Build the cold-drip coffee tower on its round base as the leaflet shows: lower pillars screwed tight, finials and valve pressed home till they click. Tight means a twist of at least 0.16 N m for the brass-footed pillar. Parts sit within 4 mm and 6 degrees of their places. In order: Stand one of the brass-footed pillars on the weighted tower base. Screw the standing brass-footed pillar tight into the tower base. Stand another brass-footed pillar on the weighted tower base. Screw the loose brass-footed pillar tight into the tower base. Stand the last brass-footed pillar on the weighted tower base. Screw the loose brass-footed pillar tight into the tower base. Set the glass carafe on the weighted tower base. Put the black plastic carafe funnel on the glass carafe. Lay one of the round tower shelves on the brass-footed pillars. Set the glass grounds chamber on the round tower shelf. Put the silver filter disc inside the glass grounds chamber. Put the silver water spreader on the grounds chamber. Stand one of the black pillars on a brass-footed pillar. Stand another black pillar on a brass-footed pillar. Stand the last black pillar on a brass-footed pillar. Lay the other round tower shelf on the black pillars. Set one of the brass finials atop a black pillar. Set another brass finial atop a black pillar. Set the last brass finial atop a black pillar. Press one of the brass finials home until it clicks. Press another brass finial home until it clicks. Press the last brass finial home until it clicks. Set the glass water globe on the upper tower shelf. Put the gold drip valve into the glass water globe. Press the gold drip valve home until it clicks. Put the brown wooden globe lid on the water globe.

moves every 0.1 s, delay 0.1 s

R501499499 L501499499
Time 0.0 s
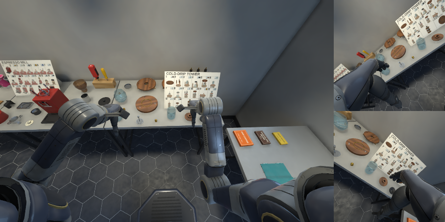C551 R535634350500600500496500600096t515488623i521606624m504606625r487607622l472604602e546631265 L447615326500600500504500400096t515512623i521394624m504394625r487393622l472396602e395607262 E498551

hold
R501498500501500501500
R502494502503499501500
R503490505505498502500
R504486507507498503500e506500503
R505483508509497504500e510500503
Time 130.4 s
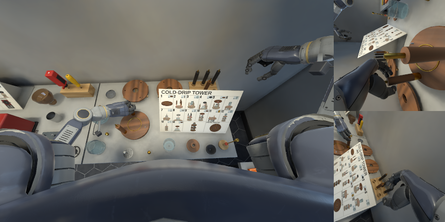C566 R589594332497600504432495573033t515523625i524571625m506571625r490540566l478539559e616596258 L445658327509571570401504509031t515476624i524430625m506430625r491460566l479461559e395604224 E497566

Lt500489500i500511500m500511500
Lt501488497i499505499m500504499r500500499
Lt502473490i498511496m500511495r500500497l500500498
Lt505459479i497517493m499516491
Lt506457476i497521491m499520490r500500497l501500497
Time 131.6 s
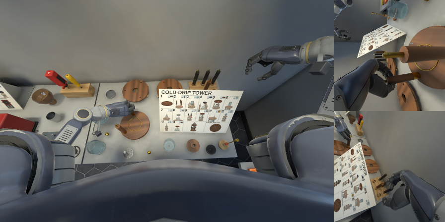C566 R589594332497600504432495573033t515523625i524571625m506571625r490540566l478539559e616596257 L445658326509571570401503510016t514468624i521436624m505436625r491460558l479460553e395603224 E497566

hold
L502498499501501500500e497499502
L501499499501508500500t506458477m500521489r500499499l500499499e491495511
L500499499500516499500
L499498500500520499500
L500498500500520499500i499524490r499499499l500499499
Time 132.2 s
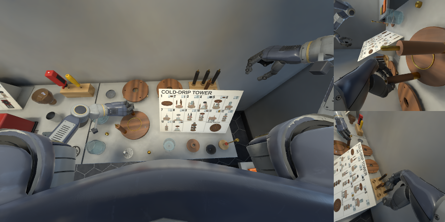C566 R589594332497600504432495573033t515523625i524571625m506571625r490540566l478539559e616596258 L444658327522571567404503528016t515467623i521435625m499437624r490459557l478459551e391602231 E497566

L500498500500520499500
L500498500500521499500e492494531
L501498500501521499500t503460478i501526489m506521488r500499500
L501498499500521499500
L501499499500521499500
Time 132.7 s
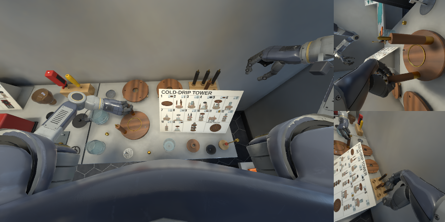C566 R589594332497600504432495573033t515523625i524571625m506571625r490540566l478539559e616596257 L444658327542571557418503557016t518467623i523434625m505436625r490458556l478458551e388600243 E497566

L499501498500521500500t498460478i495523490m497521488e498492535
L499501499500521499500t497461480i494519493m495520489
L499501499499519499500t497462481i495518493
L503500500500505500500t499463481i498515494
L505499499501491500500t500464482e499503486
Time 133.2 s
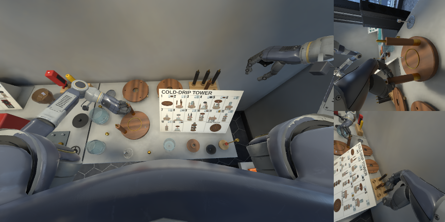C566 R589594332497600504432495573033t515523625i524571625m506571625r490540566l478539559e616596257 L444658326557571540440504580015t516467623i523440624m510435625r490457556l478458551e388596259 E497566

L505499497501484500500i498513495e499506474
L505499498500483499500e501507474
L504499499500489499500i498511496
hold
L503498501t505464482
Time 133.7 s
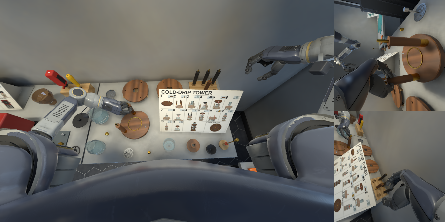C566 R589594332497600504432495573033t515523625i524571625m506571625r490540566l478539559e616596258 L444658326548571551424504565014t513468623i523441623m510436625r490457556l478458551e388598249 E497566

hold
Lt503472488i499507497m496516492
Lt501490497i499502499m498506498
Lt500501500i500499500m500499500
Lt500502500i500498500m501498500
Lt500503500i500496501m501497500
Lt499503500i500496501m501496500
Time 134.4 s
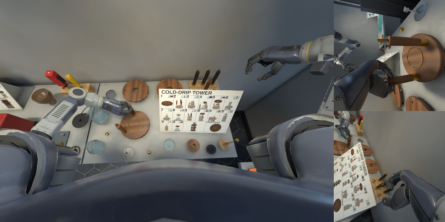C566 R589594332497600504432495573033t515523625i524571625m506571625r490540566l478539559e616596258 L444658326548571551424504565019t514471624i524440623m510433625r490457556l478458551e387598249 E497566

Lt500514500i500484502m499489500r500500503l501502503
Lt501515500i500481501m498492500r500501504l500501503
Lt502510500i500487501m497495500r500502507l501502506
Lt501502500i500498500r500501504l500501503
Lr500499504l500500502
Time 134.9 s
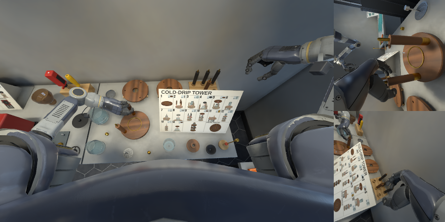C566 R589594332497600504432495573033t515523625i524571625m506571625r490540566l478539559e616596257 L445658327548571552424504565047t514485624i524421625m508424625r490459561l478460555e387598249 E497566

Lm499500500r500500502l501501503
Lr500500502l501501503
hold
Lr500501501
Lr500501501l500500501
hold
R500501500t500496500i499504500m500504500 L500498499r500500501
R497505505500498500500t500495500i499506500m500506500 L500490499
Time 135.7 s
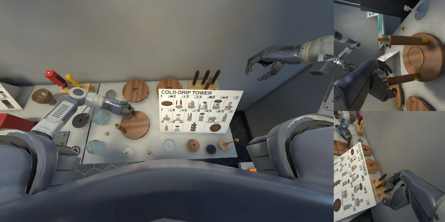C566 R589594332497600504432495573033t515523625i524571625m506571625r490540566l478539559e616596257 L445658327548571552424504565044t515483624i524424625m506424625r490460566l479461560e387598249 E497566

R494511511500497500500 L500480499
R491520520500495500500 L499470499
R487528527500493500500 L499464499e490484497
R484534534501492500500 L497465499499497501500e489482497
R482538538501491500500 L493469498496493503500e489482494
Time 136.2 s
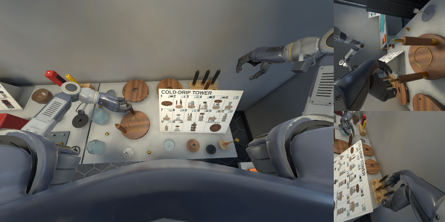C566 R585603341496600503427495568044t515518625i523577625m506576625r490540566l478539559e613598263 L444646327548571552424504565044t515483624i524424625m506424625r490459566l479461560e384594248 E497566

R482541539500490500500 L484470497492487505500e488478490
R482542538501490500500 L476468497488481507500e487471488
R483543537501491500500 L471468496485477507500e487465488
R484543535501491500500 L469469496483475507500e488463490
R486540530501492500500 L468471497482474505500e490463493
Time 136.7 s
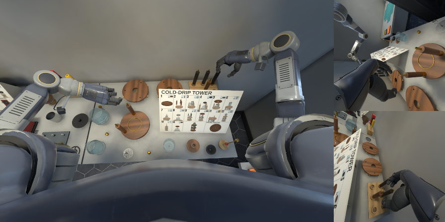C566 R574628364495600502415495552044t515518625i523577625m506576625r490540566l478539559e605600281 L432628325522586546407504536044t515483624i524424625m506424625r490459566l479461560e376575240 E497566

R489535524501494500500 L468473498481473503500e492463494
R494528514 L467476498481473501500e495466497
R498520505 L466479498481474499500
R500511500501500500500 L467483497481475498500
L470487498483477497500
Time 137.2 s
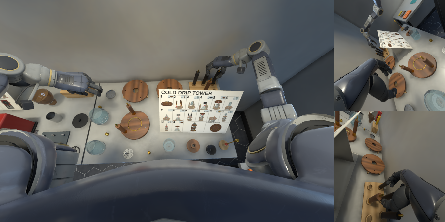C566 R570644373495600502411495546044t515518625i523577625m506576625r490540566l478539559e600601286 L413615323503598518401506485044t515483624i524424625m506424625r490459566l479461560e374559238 E497566

L477496499488482497500e499488502
L486504499493489497500
L494504499496495499500
hold
hold
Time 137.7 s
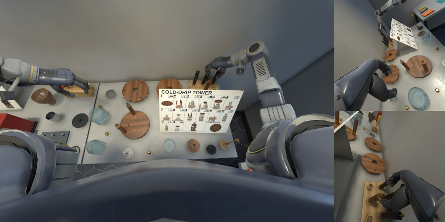C566 R570644373495600502411495546044t515518625i523577625m506576625r490540566l478539559e600601287 L404614322505600502408505461044t515483624i524424625m506424625r490459566l479461560e374555239 E497566

hold
L500499498501500500500
hold
L500500499
hold
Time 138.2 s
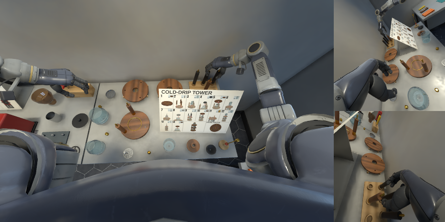C566 R570644373495600502411495546044t515518625i523577625m506576625r490540566l478539559e600601287 L404614322505600502408505461044t515483624i524424625m506424625r490459566l479461560e374555238 E497566

hold
L501499499
R501499499
Re502495501
Re509488501
Re516481501
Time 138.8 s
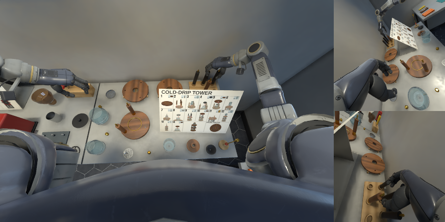C566 R570644373495600502411495546044t515518625i523577625m506576625r490540566l478539559e602599287 L404614322505600502408505462044t515483624i524424625m506424625r490459566l479461560e374556238 E497566

Re518477502
Re517475503
Re515474504
Re512473505
Re510472506
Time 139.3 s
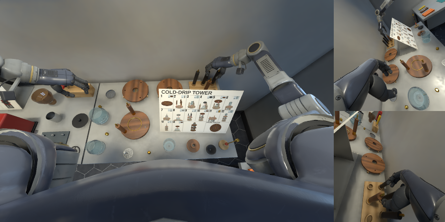C566 R570644373495600502411495546044t515518625i523577625m506576625r490540566l478539559e611585288 L404614322505600502408505462044t515483624i524424625m506424625r490459566l479461560e374556238 E497566

Re508472507
R500500499e506472508
Re503472510
Re501473510
Re499474510
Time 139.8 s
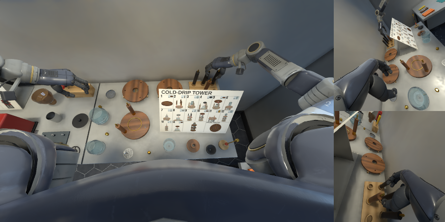C566 R570644373495600502411495546044t515518625i523577625m506576625r490540566l478539559e614570292 L404614322505600502408505462044t515483624i524424625m506424625r490459566l479461560e374556238 E497566

Re497475511
Re495476512
Re495481509
R500499499
hold
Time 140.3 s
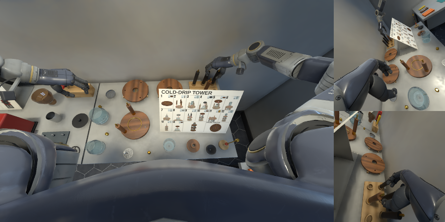C566 R570644373495600502411495546044t515518625i523577625m506576625r490540566l478539559e613559296 L404614322505600502408505462044t515483624i524424625m506424625r490459566l479461560e374555238 E497566

hold
R501502499
R501507499
R500516499e498520499
R500524499e496528500
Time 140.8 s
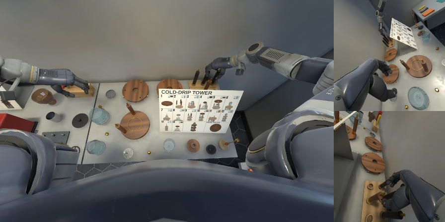C566 R570648373495600502411495546044t515518625i523577625m506576625r490540566l478539559e612563296 L404614322505600502408505462044t515483624i524424625m506424625r490459566l479461560e374556238 E497566

R501532499e493534500
R500535499e490537500
R500530498e490530500
R500521498
R500511499501500499500
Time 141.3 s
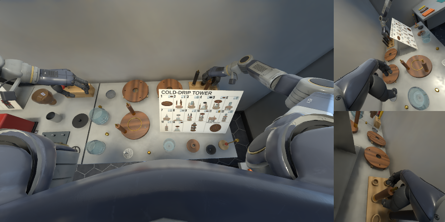C566 R570664373495600502411495546044t515518625i523577625m506576625r490540566l478539559e608579295 L404614322505600502408505462044t515483624i524424625m506424625r490459566l479461560e374556238 E497566

hold
hold
hold
Rt500507500i500496500m500496500
Ri500495500m500495500
Rt500507500
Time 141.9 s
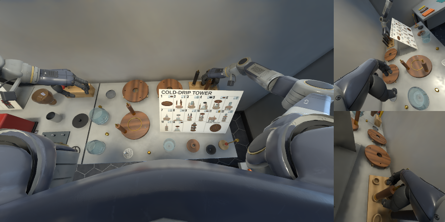C566 R570665373496600502411495546039t515521625i523575625m506575625r490540566l478539559e608579295 L404614322505600502408505462044t515483624i524424625m506424625r490459566l479461560e374556238 E497566

Rt500505500i500495500m500495500
Rt500505500i500495500m500495500
Rt500505500
Rt500505500i500495500m500495500
Rt500505500i500495500m500496500
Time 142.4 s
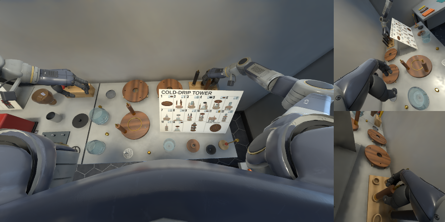C566 R570665373496600502411495546024t515529625i523568625m506567625r490540566l478539559e608579295 L404614322505600502408505462044t515483624i524424625m506424625r490459566l479461560e374556238 E497566

Rt500505500i500495500m500496500
Rt500502499i500499500m501500500
Rt500507498i500498499m500498499r500500499
Rt501511496i500496498m500496498r500500497l501500498
Rt501513496i499494498m500495498
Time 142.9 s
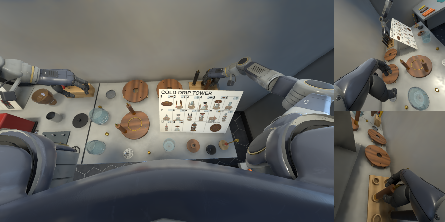C566 R570665373496600502411495546020t515531625i524565625m506565625r490540566l478539559e608579295 L404614322505600502408505462044t515483624i524424625m506424625r490459566l479461560e374556238 E497566

Rm500495498r500500497l501501497
Rm500494498r500500497
Rl501500498
Rr500500497l500500498
R501497499
R501490499r500501497l500500498
R500480499
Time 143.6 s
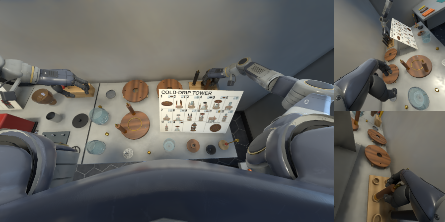C566 R571665373496600502411495546018t515532624i524565625m506565625r490540560l479540554e608579295 L404614322505600502408505462044t515483624i524424625m506424625r490459566l479461560e374556238 E497566

R500468499r500501497l500501498
R500456499e511471499
R500447499e511464498
R500441499t502511497r500501499l500501499e510462495
R500438498e508463495
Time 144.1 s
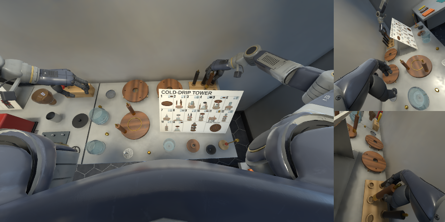C566 R570643373496600503411495546018t515532624i524565625m506565625r490541557l478541552e615562293 L404614322505600502408505462044t515483624i524424625m506424625r490459566l479461560e374556238 E497566

R498438497500499501500e505462494
R491440493500498501500e502463496
R484443488499496500500e500464494
R475449482499494500500e500473493
R467454477500493500500e502489494
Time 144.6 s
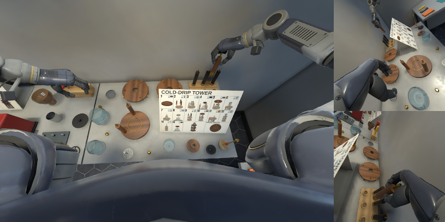C566 R565610369496600502409495542018t516532624i523565625m506565625r490542556l478542551e617542288 L404614322505600502408505462044t515483624i524424625m506424625r490459566l479461560e374556238 E497566

R461462472500491500500e503500495
R458469470500490500500e501502499
R455476468500490501500e498506505
R452482467500490501500e495503509
R451488466499489500500e492503514
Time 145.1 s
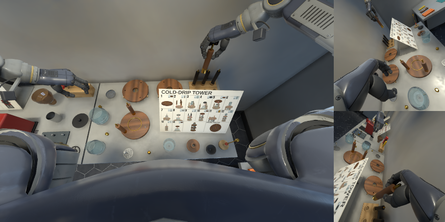C566 R543593354495600502403495526018t516532624i523565625m506565625r490542556l478542551e617543288 L404614322505600502408505462044t515483624i524424625m506424625r490459566l479461560e374556238 E497566

R450492465500489500500e489506518
R449498465500489501500e487505520
R450503465500489501500e482500523
R451508465500489500500e479499525
R452513466500489500500e477500526
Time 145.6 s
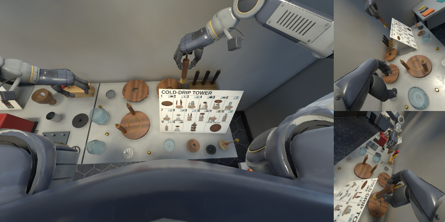C566 R515592335495600501400495505018t516532624i523565625m506565625r490542556l478542551e609543299 L404614322505600502408505462044t515483624i524424625m506424625r490459566l479461560e374556238 E497566

R453517467500489501500t500511497r499501499e471501528
R454522467500489501500e469504528
R456527468500490501500e465509528
R459532470500491501500e464512526
R463538473500492501500e463515523
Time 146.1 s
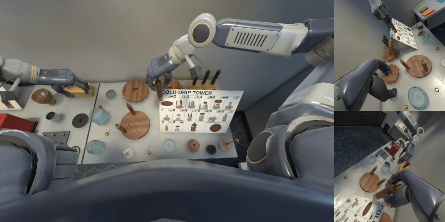C566 R492602320495600500401495487018t515532624i523565625m506565625r490543556l478542551e595544311 L404614322505600502408505462044t515483624i524424625m506424625r490459566l479461560e374556238 E497566

R466542475500492501500e460520521
R470547479500493500500e463526518
R475551482500495500500e466528513 Le499498502
R481556485501496501500e470531508
R486556489501497501500e476536503
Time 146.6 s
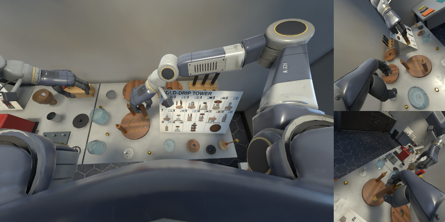C566 R472629306496600498404495472018t515532624i523565625m506565625r489543556l478542551e572559323 L404614322505600502408505462044t515483624i524424625m506424625r490459566l479461560e374555238 E497566

R492552493500498501500e482534500 Le500502502
R497547496
R500536498501499500500
R500525499
R501513499
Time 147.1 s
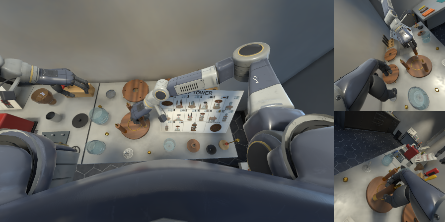C566 R469654304496600498405495469018t515532624i523565625m506565625r489543556l478542551e565574321 L404614322505600502408505462044t515483624i524424625m506424625r490459566l479461560e374555238 E497566

R501504499
hold
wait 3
R502499499
R502498500
hold
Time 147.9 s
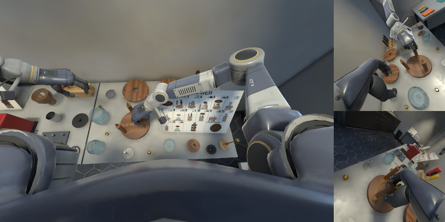C566 R469656304496600499405495469018t515532624i523565625m506565625r489543556l478542551e566575321 L404614322505600502408505462044t515483624i524424625m506424625r490459566l479461560e374555238 E497566

R501499499
hold
hold
R501501498500500501500
R500502497500500502500
hold
